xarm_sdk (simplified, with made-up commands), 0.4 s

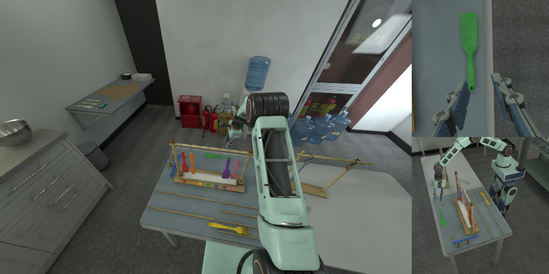R 687 120 937, 19 18 -96, 94 23 23, 37. Base. Camera 2 149 1599, 73 13 -67, 17 -98 0
arm.set_servo_cartesian([687.1, 119.6, 937.3, 166.3, -7.3, 105.6])
arm.set_gripper_position(228)
base.move(0.0, 0.0, 0.0)

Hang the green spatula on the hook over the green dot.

arm.set_servo_cartesian([694.8, 109.4, 848.8, 177.9, -14.4, 92.4])
